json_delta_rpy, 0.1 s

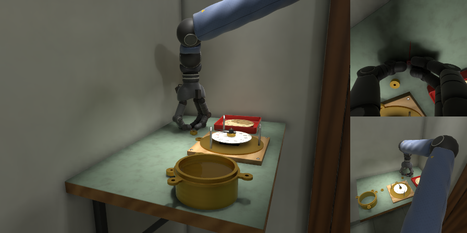R 908 17 2, 0 0 -100, 25 -97 0, 7, tips 0 -15 159, 15 14 160, -15 14 160. Base. Camera 41 374 279, 92 -31 -23, -33 -94 -3

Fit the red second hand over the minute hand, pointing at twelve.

{"arm": {"grip": 0.00, "index": {"index_x": 0.0, "index_y": -1.8, "index_z": 0.0}, "middle": {"middle_x": 0.0, "middle_y": -1.8, "middle_z": -0.1}}}
